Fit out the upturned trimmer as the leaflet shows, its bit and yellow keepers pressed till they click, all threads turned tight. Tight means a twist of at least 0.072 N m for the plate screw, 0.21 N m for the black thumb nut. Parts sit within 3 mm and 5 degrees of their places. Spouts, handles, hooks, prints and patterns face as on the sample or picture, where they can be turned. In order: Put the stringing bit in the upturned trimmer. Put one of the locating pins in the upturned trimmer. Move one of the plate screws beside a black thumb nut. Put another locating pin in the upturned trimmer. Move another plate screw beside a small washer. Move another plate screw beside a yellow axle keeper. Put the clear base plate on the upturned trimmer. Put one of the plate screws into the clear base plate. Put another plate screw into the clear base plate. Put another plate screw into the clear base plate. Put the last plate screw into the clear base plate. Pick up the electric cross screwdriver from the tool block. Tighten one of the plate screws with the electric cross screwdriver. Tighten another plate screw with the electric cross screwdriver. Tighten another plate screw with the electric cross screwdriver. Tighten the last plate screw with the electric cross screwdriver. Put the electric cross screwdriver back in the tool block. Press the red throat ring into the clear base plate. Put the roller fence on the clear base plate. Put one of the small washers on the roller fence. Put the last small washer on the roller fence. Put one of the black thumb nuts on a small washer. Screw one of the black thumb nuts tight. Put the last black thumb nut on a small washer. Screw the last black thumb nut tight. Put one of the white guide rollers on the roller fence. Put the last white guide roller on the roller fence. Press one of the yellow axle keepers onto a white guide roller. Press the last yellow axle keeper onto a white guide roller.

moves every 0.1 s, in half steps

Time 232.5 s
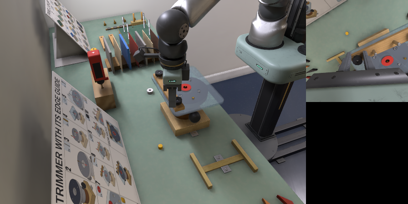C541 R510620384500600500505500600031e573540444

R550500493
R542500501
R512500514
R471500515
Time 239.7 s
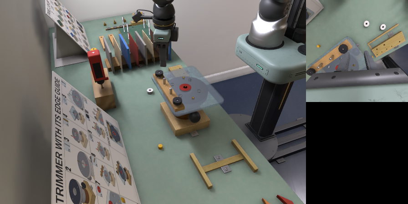C541 R504615432500600499520501598038e579519468

R485548586
R485560579501498498500
R486568575
R486576568
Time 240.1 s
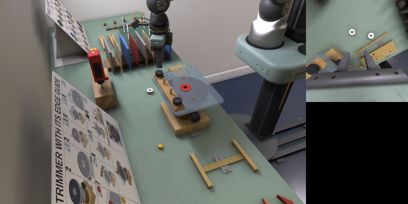C541 R501629450501600500519500598038e574520473

R488580562
R490584556502498501500
R492580550
R494566538
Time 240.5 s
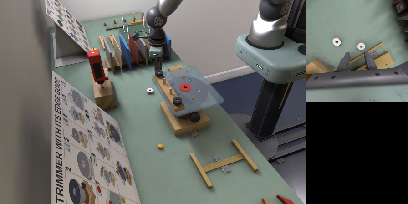C541 R499647462500600500518500598038e565526474

R494550528
R496530515
R499516504
R500508500
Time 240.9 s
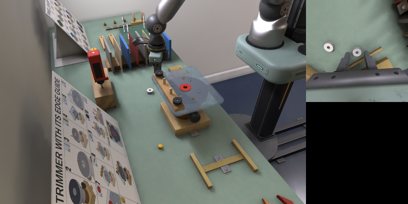C541 R498653465500600500518500598038e560529475

hold
hold
hold
R503516500
R503532500
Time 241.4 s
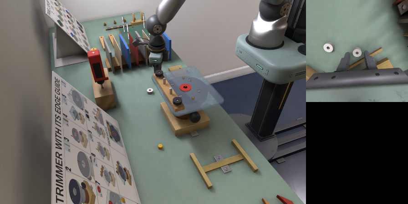C541 R499655465500600500518500598038e559530475

R503530500
R500518500
R500508500
hold
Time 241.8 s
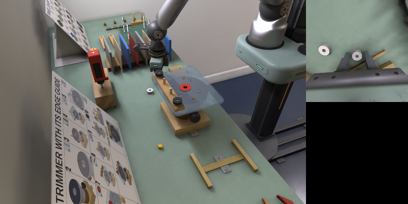C541 R499659464500600500518500598038e557532474

hold
R500500500500502500462
hold
hold
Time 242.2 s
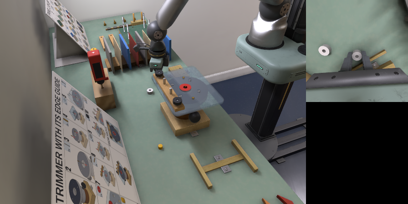C541 R499659464500600500519500598024e557532474

hold
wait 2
R501478496
R501456488
R503432480
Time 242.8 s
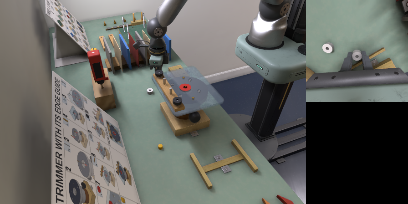C541 R499655463500600500518500598024e560530474

R502418471
R504410465
R505410464
R504412458
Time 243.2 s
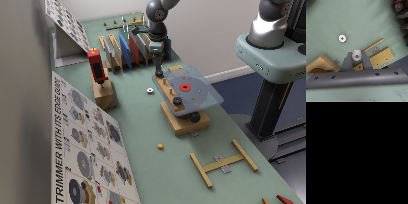C541 R500635456500600500519500598024e570522474

R503416450
R504424442
R505432434
R507442425
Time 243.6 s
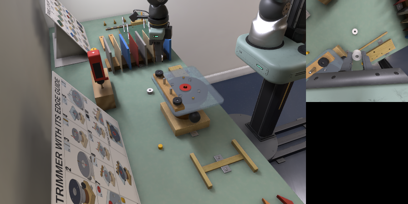C541 R501618443500600500519500598024e576518472

R507452418
R508466410
R509478406
R509490406
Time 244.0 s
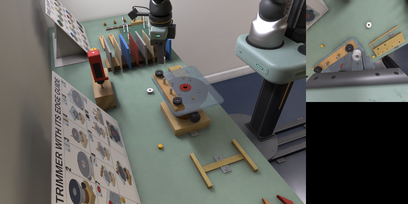C541 R503609424500600501519499598024e577521465

R508500413
R506514439
R504522465e498516476
R501520486e501510486
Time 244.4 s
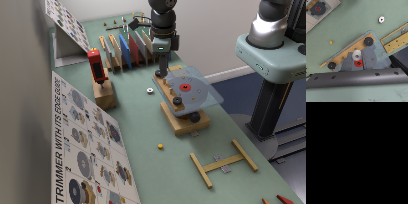C541 R504612410500600500519499598024e576526458

R499516494
R500508500
hold
hold
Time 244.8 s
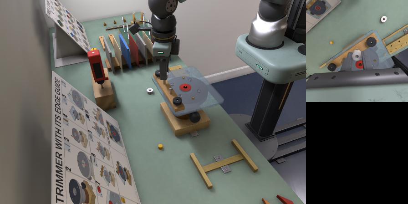C541 R504614409500600500519500598024e575527457

hold
R500502500
R500506500
R500518500
R500528500
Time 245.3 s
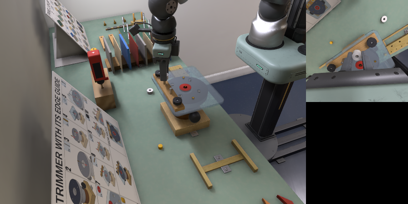C541 R504616409500600500519500598024e575528457

R500530500499500502500
R500526500
R500514500
hold
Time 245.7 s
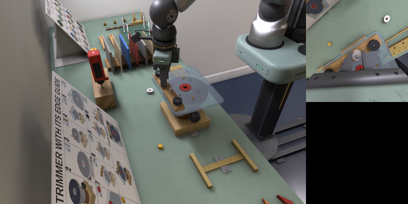C541 R504621409499600500519500598024e574529456

hold
R500500500500500500510
R500500500500500500509
hold
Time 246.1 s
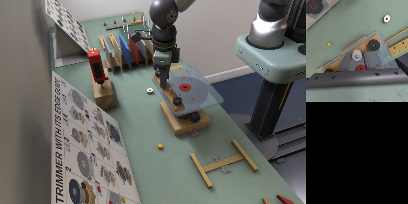C541 R504621409499600500519500598033e574529456

hold
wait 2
R500482500500500500505
R499464504
R492460524
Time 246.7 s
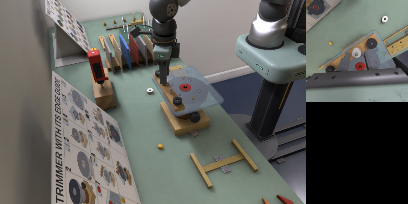C541 R504616410499600500518500598038e575527457

R480468545
R470484573
R465502589500498500500
R463518595500492500500
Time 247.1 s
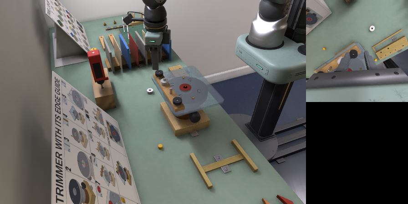C541 R497614427499600500517500599038e574524464

R465534592501486498500
R468552579501476498500
R474566563500466500500
R483578545500464500500
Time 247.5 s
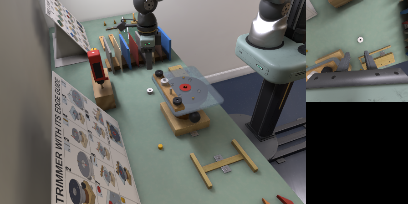C541 R491626443500600500496500600038e567525470

R488586529500464500500
R493592515502464501500
R498588506500466500500
R500572500499476502500
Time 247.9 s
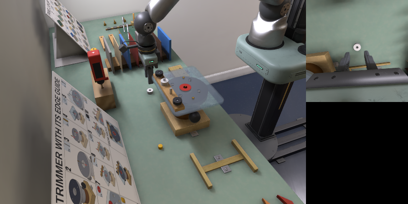C541 R489646446500600500470500595038e559532471

R500558500499488502500
R501536498500494500500
R500520500
R500508500
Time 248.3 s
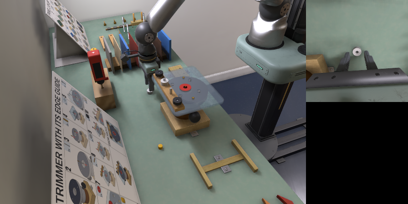C541 R490653446500600500466500594038e555537470

hold
hold
hold
R500512500
R499524502
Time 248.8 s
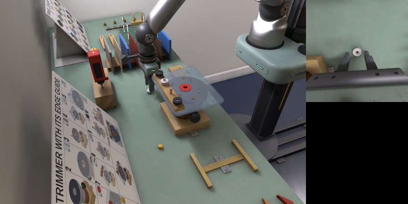C541 R490654446500600500466500594038e555537470

R499526502
R500520500
R500514500
R500510500
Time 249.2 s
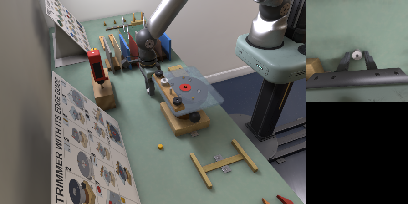C541 R490659446500600500466500594038e553540469

hold
hold
hold
R500500500500500500462
hold
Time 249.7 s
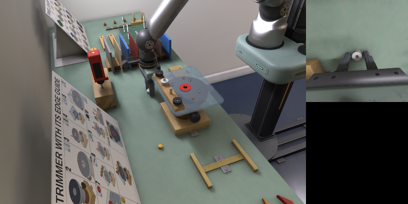C541 R490659446500600500466500594033e553540469

hold
hold
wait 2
R499476502
R496448505
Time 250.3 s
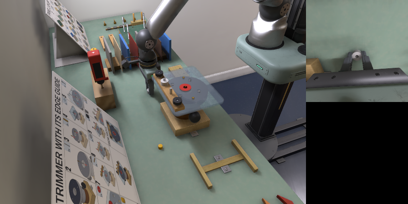C541 R489658446500600500466500594024e553539470

R494422508
R491404508
R496396502
R500396493
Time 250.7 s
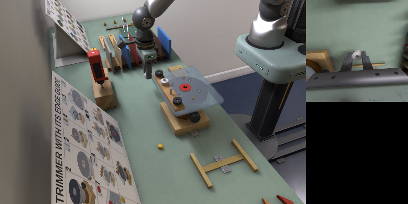C541 R488637447500600500466500594024e560530474

R508402473
R514408455
R523424437
R529440422
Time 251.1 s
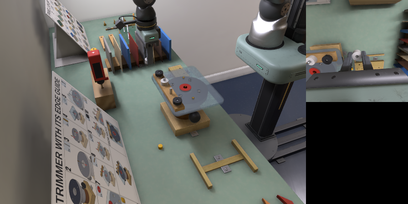C541 R491617438500600500467500594024e568524473

R535456411
R537470408
R539482406
R541490403
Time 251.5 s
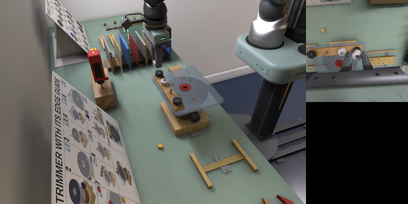C541 R500609418500600500466500594024e572524465

R541496403
R537502408
R528514431
R518522456
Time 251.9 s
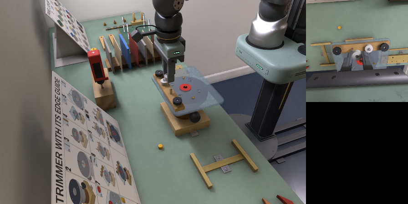C541 R508610398500600500466500594024e573529456

R507522480
R502516494
R500510500
hold
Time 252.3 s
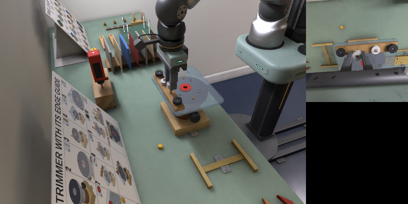C541 R509614396500600500466500594024e573531455

hold
hold
R500502500
R500506500e508500493
R500516500e506502492
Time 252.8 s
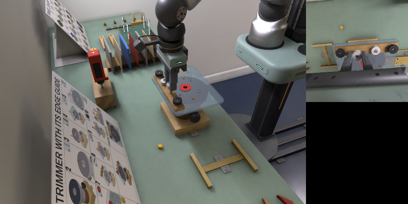C541 R509615396500600500466500594024e573531454

R500526500e499506494
R499530502e495508496
R500526500e497506498
R500514500e498502499
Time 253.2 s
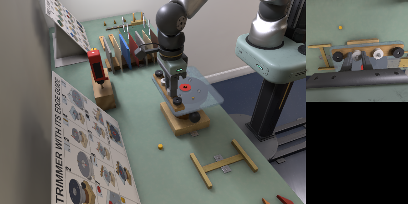C541 R509621396500600500466500594024e573532453

hold
hold
hold
R500500500502500501510
hold
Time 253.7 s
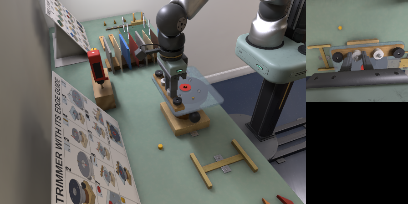C541 R509621396499600500466500594034e573532452

R500500500500500500500
hold
hold
hold
R502484501
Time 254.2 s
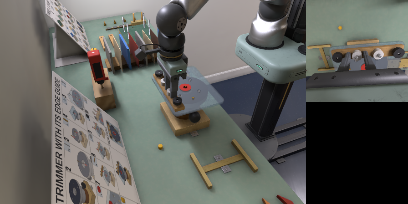C541 R509621396500600500466500594034e573532452

R505468504
R515466519499496502500
R528476539497488500500
R536486552496478502500
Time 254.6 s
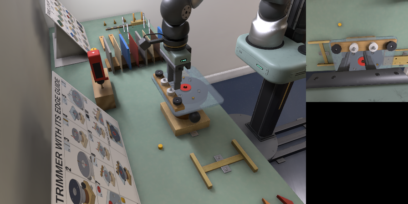C541 R512615400499600499462501593034e577526457

R534492558496470502500
R530496556496466502500
R526500552496466502500
R524502551495464504500
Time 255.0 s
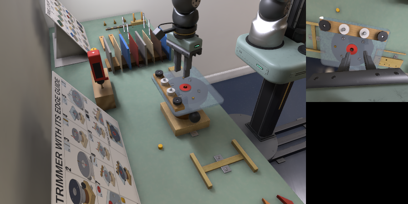C541 R519614413498600495441503580034e583516469

R523502553495464504500
R523504553496466502500
R523508553496466502500
R520512553496466502500
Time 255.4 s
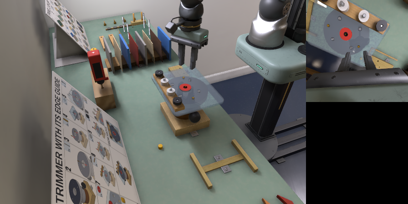C541 R524615425497599490421504561034e587511479

R520514553495466504500
R520516550495464504500
R520520550498464503500
R518524549498464503500
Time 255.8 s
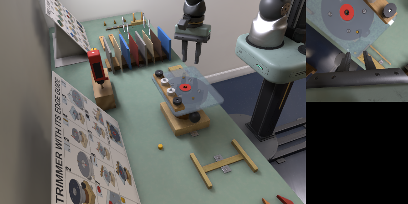C541 R529619436498599486407503537034e590508486

R516528548496466502500
R517534543496466502500
R517540538496464502500
R516544532496464502500
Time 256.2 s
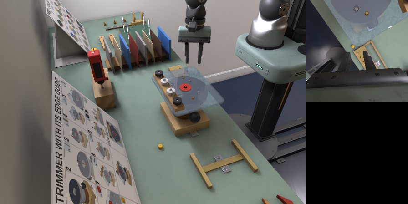C541 R532626446500598483401502511034e590507490

R516550525496464502500
R515554514496464502500
R512556507499466502500
R512562497499466502500
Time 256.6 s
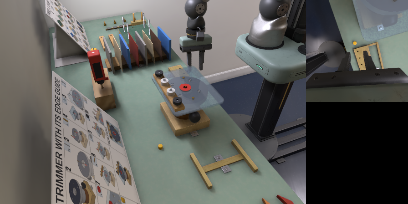C541 R536638450504598481401500483034e582510491

R511564488497470500500
R509558484497480500500
R506548482500490500500
R504532488500496500500
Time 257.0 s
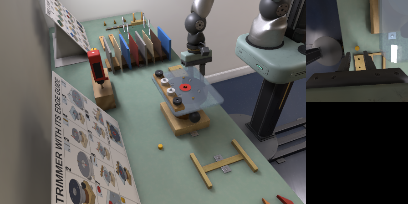C541 R538651446507598481406500467034e571517489

R501518496
R500506500
hold
hold
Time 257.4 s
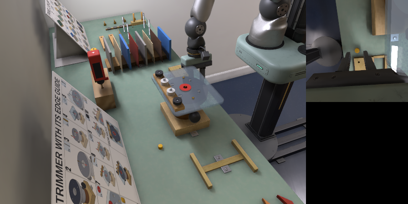C541 R538653446507598480406500467034e569518488

R500500500
R500502500500500500489
R501516496
R500530493
R501528496
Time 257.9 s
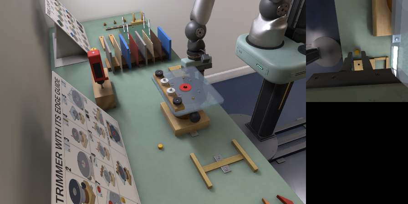C541 R538657445507598480406500467023e566520487

R501518498
hold
hold
hold
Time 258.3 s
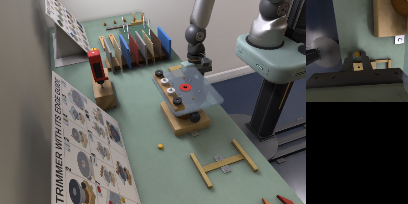C541 R538659444507598480406500467023e564522486

R500500500500500500477
hold
hold
hold
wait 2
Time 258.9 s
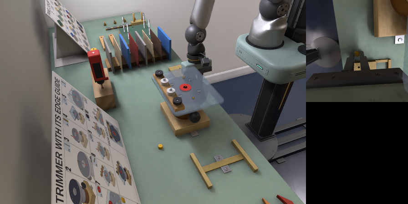C541 R538659444507598480406500467014e564522486

R504480508
R507454518500498500500
R513430530500492500500
R518416536502484501500
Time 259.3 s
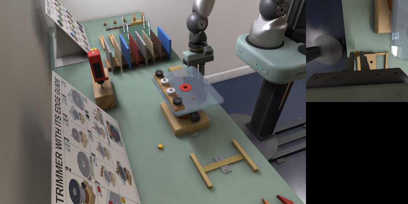C541 R540647449507598480407499463014e572516491

R517406538502480501500e589450532
R511402531501478498500e589458525
R498402516501476498500
R482404497501474498500
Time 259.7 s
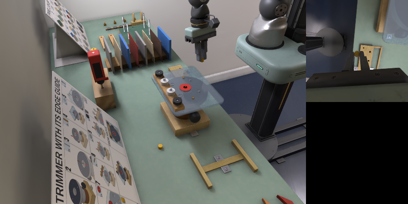C541 R541625455510598483415499447014e591506497

R466416472501476498500
R450432450500478500500
R441452432500476500500
R437466424500476500500
